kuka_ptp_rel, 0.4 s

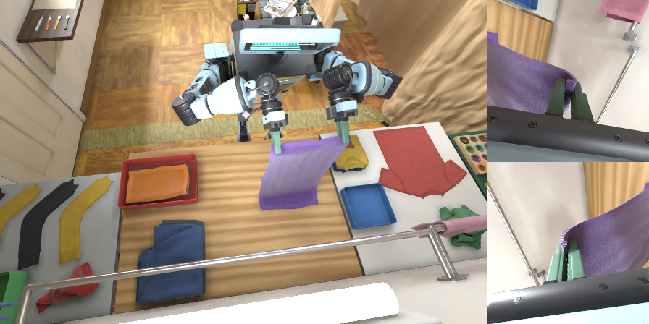R joints 139 28 -69 105 54 -96 -23, 603 -103 1172, 86 2 -51, -51 -2 -86, 4. L joints 139 31 -68 107 55 -98 -22, 598 129 1173, 85 2 -52, 52 2 85, 12. Torso joints 319. Base. Camera 942 -287 1835, -43 9 -90, 16 99 2

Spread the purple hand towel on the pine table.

R: PTP_REL {A1 0.05, A2 -0.21, A3 -0.02, A4 0.02, A5 -0.02, A6 -0.14, A7 0.18}
R: GRIP(0.0)
L: GRIP(5.8)
